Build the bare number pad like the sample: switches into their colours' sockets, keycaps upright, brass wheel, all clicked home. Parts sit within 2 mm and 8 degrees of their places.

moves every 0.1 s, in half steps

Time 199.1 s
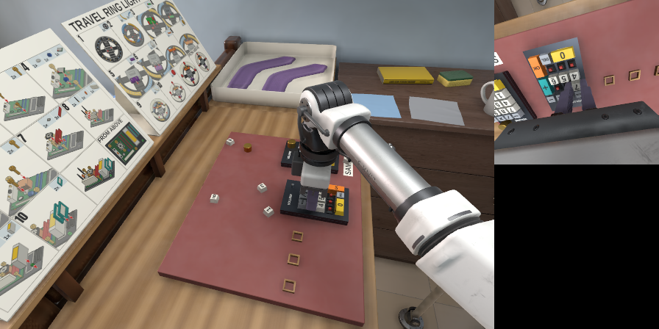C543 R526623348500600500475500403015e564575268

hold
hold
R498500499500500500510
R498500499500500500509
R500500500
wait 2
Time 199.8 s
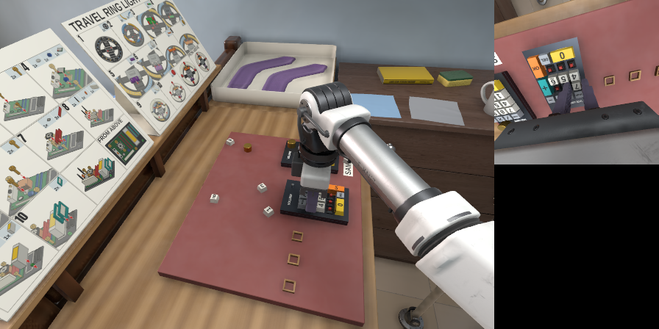C543 R526623348500600500475500403024e564575268

hold
R500496500
R498488499
R497486491
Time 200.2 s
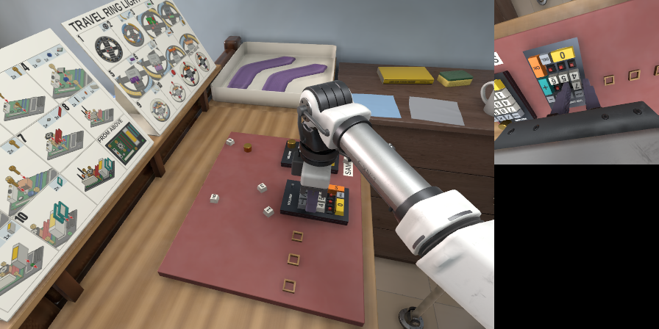C543 R526623348500600500475500403024e564575268

R494490477
R495498475
R497506486
R499516497
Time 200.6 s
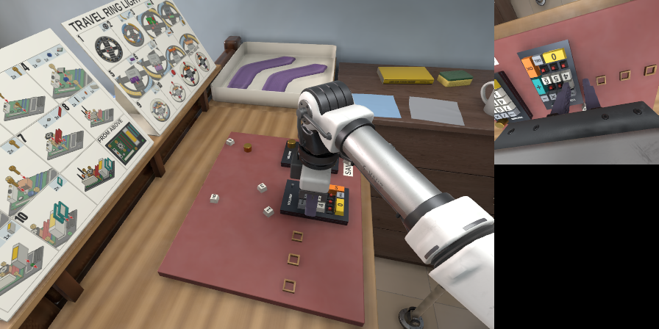C543 R525621344500600500476500403024e567575266

R500528500
R500530500
hold
hold
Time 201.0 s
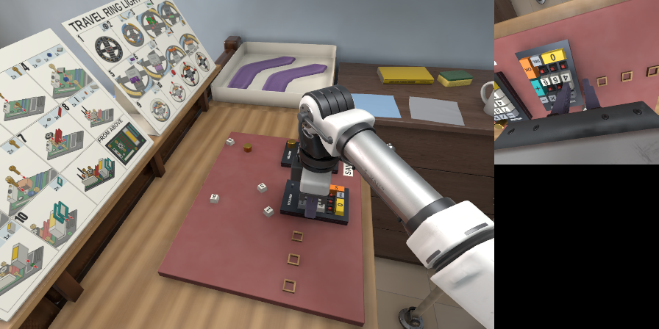C543 R525622344499600501476501403024e567576266

R500506500
R496486499497494498500
R478478504497470501500
R456480509499440502500
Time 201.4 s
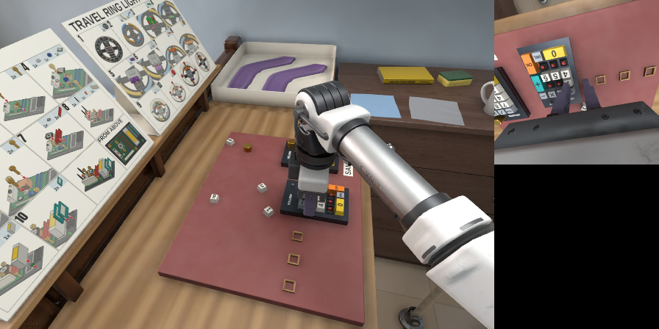C543 R524621344501600500479501402024e566574267

R430496516499412502500
R414510517499400502500
R420522516499404502500
R437526511499420502500
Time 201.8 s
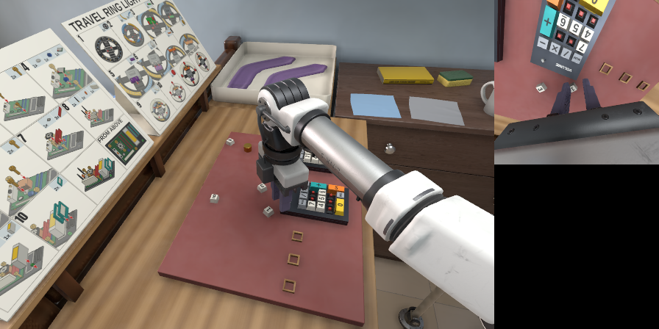C543 R508621348500600500546500411024e559570275

R464520507500452500500
R488508504502480501500
hold
hold
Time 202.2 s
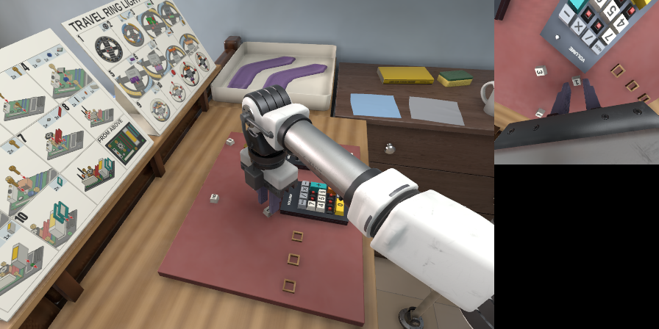C543 R503624349500600500565500424024e556570277

R500510500500500500500
R500520500500498500500
R500526500
R500526500
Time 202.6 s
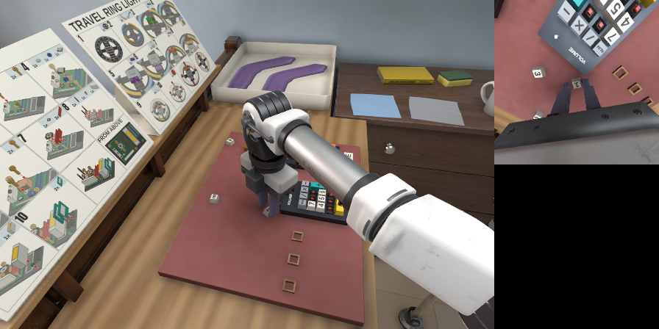C543 R503627349500600500565500424024e556571276

R500516500
R500506500
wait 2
R500500500500500500476
hold
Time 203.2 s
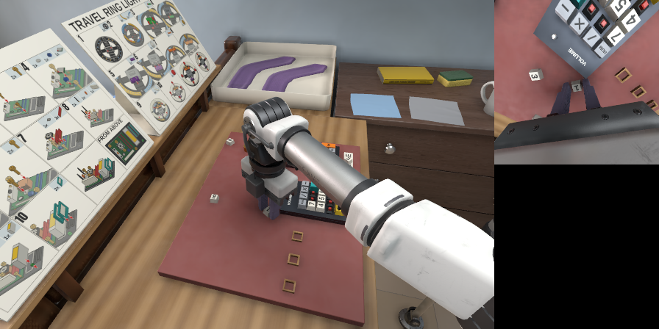C543 R503629349500600500565500424024e556572276

hold
hold
hold
hold
R500500500
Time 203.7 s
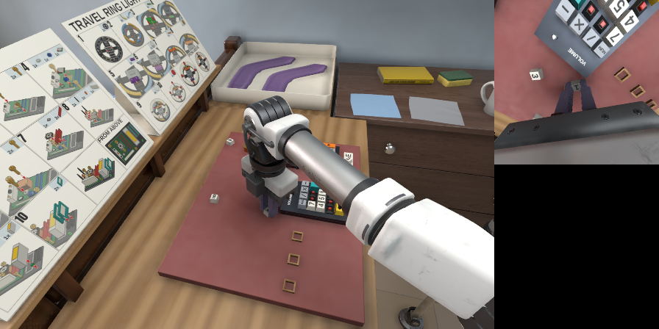C543 R503629349500600500565500424015e556572276

R500490500
R508472498500510500500
R527452496500530500500
R554448495500552500500
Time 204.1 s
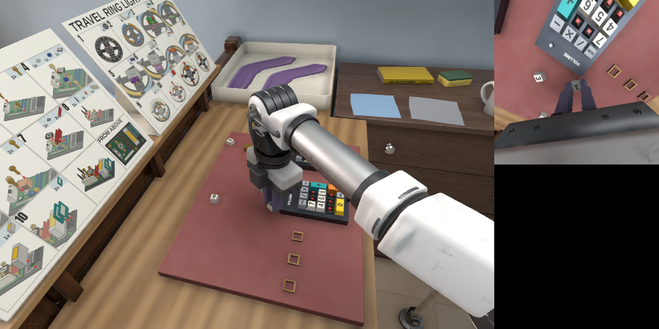C543 R505624349500600500558500419015e558570275

R584456493498570499500
R602470491499580497500
R610486490499584497500
R598504491501578498500
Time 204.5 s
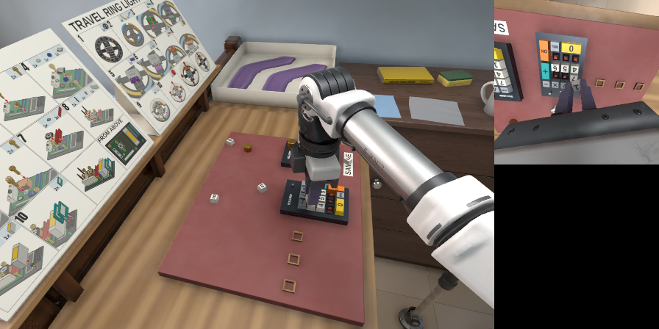C543 R527617346499600500501500400015e566570268

R572522493501566498500
R544524496499544497500
R520516499499520497500
R504504501500506500500
